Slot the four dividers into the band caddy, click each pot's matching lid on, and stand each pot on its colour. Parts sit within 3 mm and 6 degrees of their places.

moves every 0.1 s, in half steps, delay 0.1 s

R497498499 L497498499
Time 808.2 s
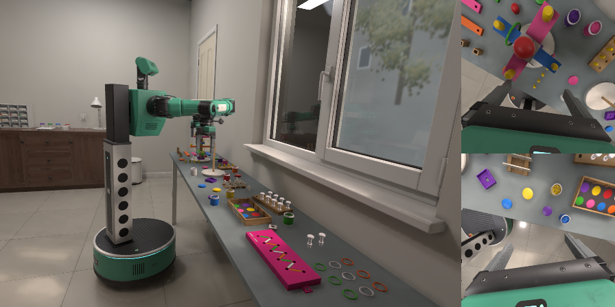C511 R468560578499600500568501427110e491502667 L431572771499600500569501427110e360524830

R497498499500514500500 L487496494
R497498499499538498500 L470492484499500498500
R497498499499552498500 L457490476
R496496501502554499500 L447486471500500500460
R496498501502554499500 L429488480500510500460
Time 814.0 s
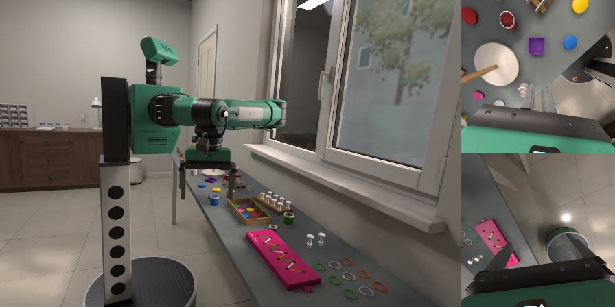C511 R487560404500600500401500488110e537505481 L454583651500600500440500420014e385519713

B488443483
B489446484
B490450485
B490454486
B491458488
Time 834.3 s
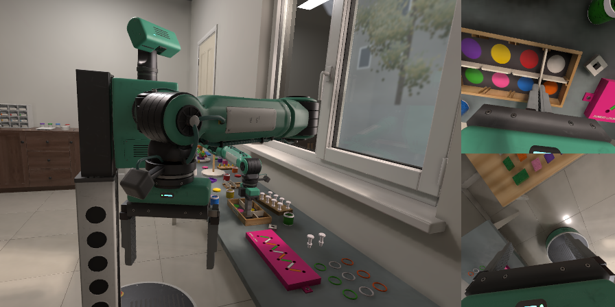C511 R480560339500600500400500500110e539504409 L524619515500600500534500406002e483556599

L498506501500500500512
hold
hold
hold
hold
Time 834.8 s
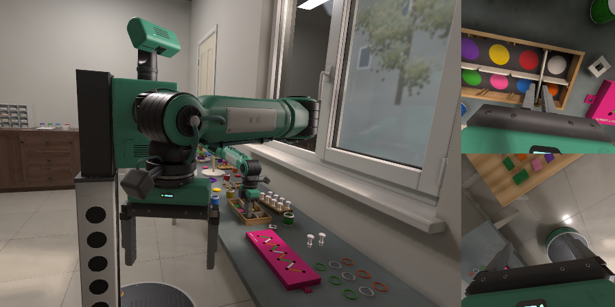C511 R480560339500600500400500500110e539504409 L524620515500600500534500406014e482556599

hold
hold
hold
hold
L497474502
L496448505499502498500e511474512
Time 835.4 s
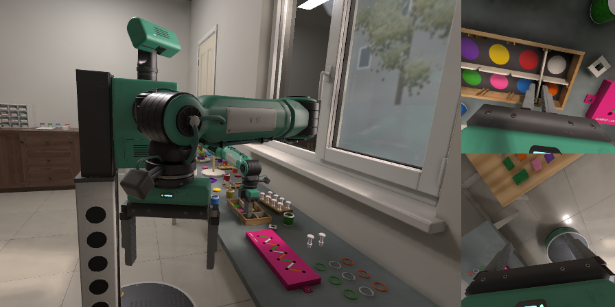C511 R480560339500600500400500500110e539504409 L524620515500600500534500406014e482556599

L492428524500514500500e508456530
L488420551500530500500
L484438580500538500500
L481468604502540499500
L479488615502542499500
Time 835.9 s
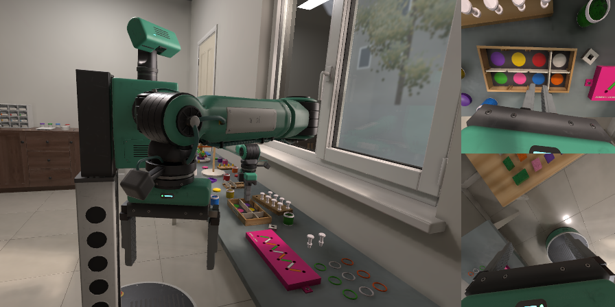C511 R480560338500600500400500500110e539504409 L522603526500600499515499401014e481546610

L479496615500542500500e440466586
L480498617500542500500
L479498615502542499500
L480500617503542501500
L479500615501542502500
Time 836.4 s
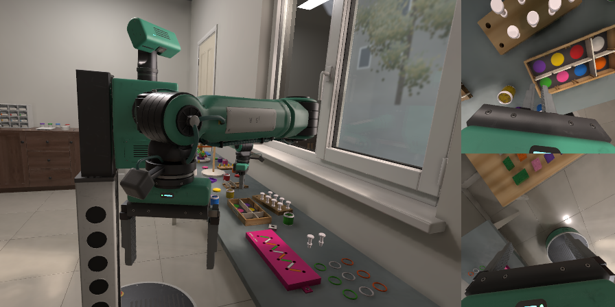C511 R480560339500600500400500500110e539505409 L517602558501600499475500403014e463537634

L479500615500542500500
L480498617502542499500e424468548
L480498617502542499500e427466542
L479498615502542499500e425474536
L479500615500542500500e431474530
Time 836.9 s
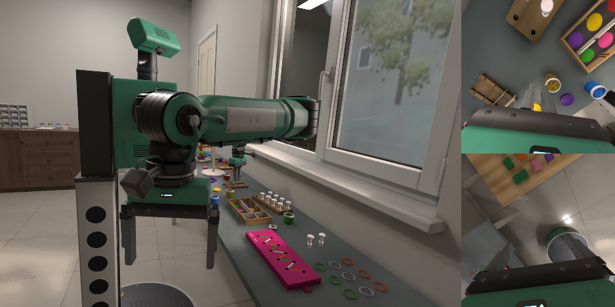C511 R480560339500600500400500500110e539505409 L512602590500600500439500421014e441529649

L480500614500542500500
L481500612502540499500
L479502605502538499500
L482510589502534499500
L487516571502528499500
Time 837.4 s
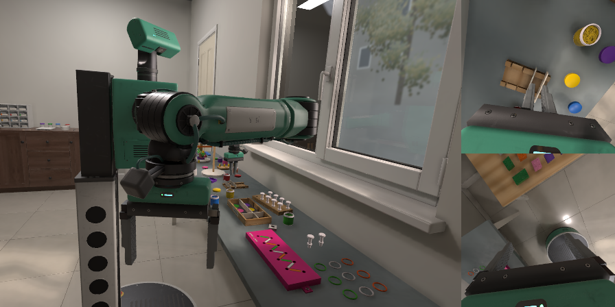C511 R480560339500600500400500500110e539505409 L506603621500600499414500450014e422523656

L491522547502518499500
L495526528500510500500
L498518511
L498504501
L499498498502500499500
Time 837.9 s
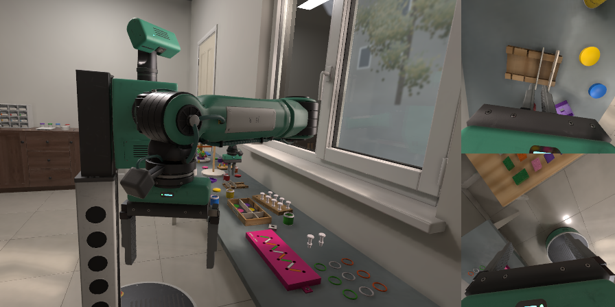C511 R480560339500600500400500500110e539505409 L504608633500600499407500464014e418524656

hold
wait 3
L499498498
hold
L499498498
hold
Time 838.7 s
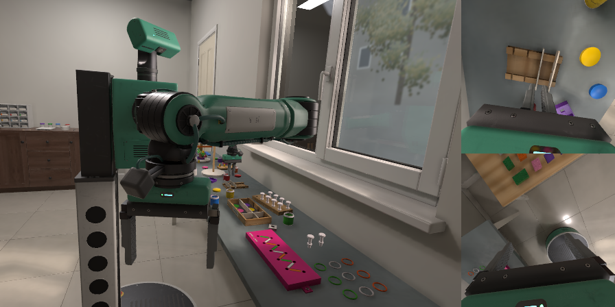C511 R480560339500600500400500500110e539505409 L505608633501600500407500464014e418524656

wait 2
L500518500
L502538499501502502500
L500546500e520514494
L500544500e520512494
L500530500
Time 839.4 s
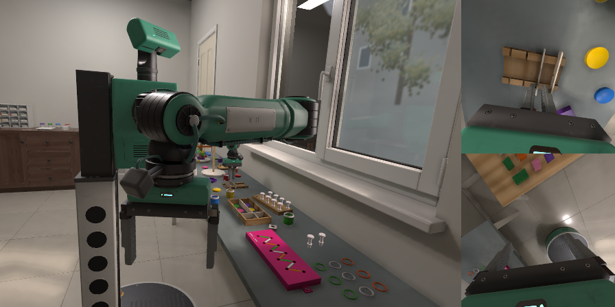C511 R480560339500600500400500500110e539505409 L505615633500600500406500465014e421527655

L497518499
L497508499
hold
hold
L500498500500500500486
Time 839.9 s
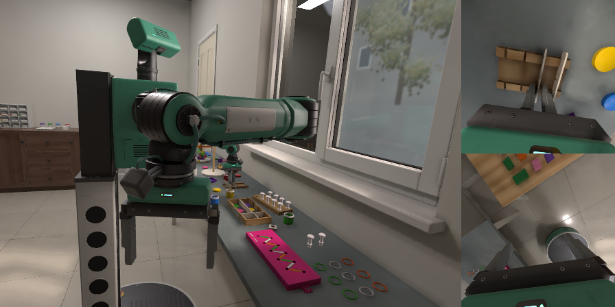C511 R480560339500600500400500500110e539505409 L505621633500600500406500465014e422528655

hold
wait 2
L497498499
hold
hold
L500472500
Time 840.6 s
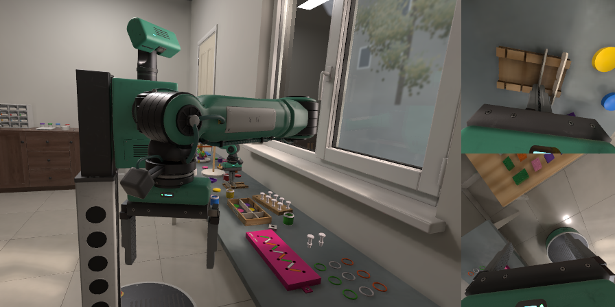C511 R480560339500600500400500500110e539505409 L505620633500600500406500465002e422528655

L501444497502496499500
L499420481502482499500
L502410460500466500500
L508428425497458499500
L512458396497456499500e545498492
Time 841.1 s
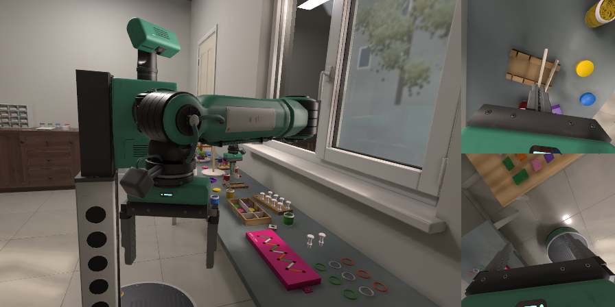C511 R480560339500600500400500500110e539505409 L506603627501600501415501448002e420524656

L515484382498454501500e567506484
L516496381498454501500
L515500379498454501500
L514500380500452500500
L513500378499452498500
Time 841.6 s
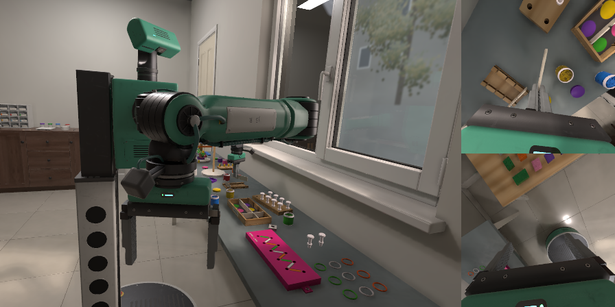C511 R480560339500600500400500500110e539505409 L511599594500600501444501417002e436527651

L515498379497452499500
L515500382498454501500e585524448
L515500382500454500500
L514498380499452498500
L514500380497452499500
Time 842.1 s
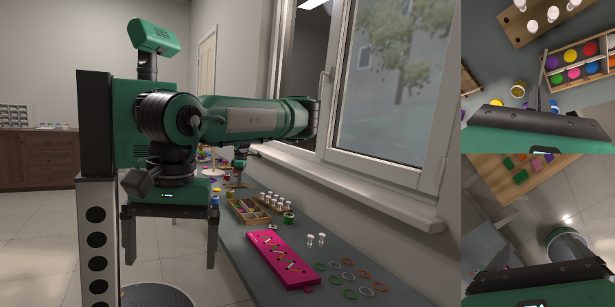C511 R480560339500600500400500500110e539505409 L515600560500600501487501401002e460534638

L515504386499456498500
L513512393499458498500e564532419
L508526415499462498500e544532432
L507540438498468501500e527536446
L504544466497478499500
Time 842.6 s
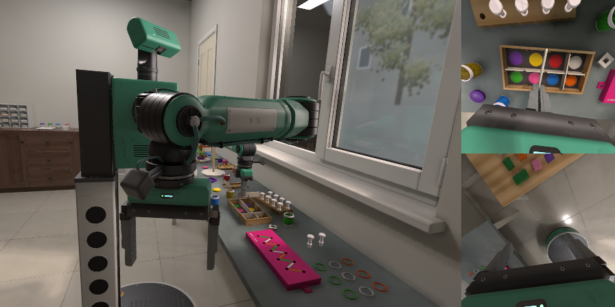C511 R480560338500600500400500500110e539505409 L519604532500600501526501403002e477544617

L500538486499488498500
L499520498
hold
hold
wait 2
L497498502
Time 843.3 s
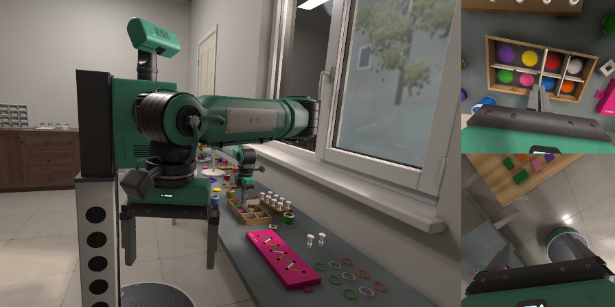C511 R480560338500600500400500500110e539505409 L520611529500600501534500406002e478549612

L495498503
hold
hold
hold
L496510501
L494522499498498501500
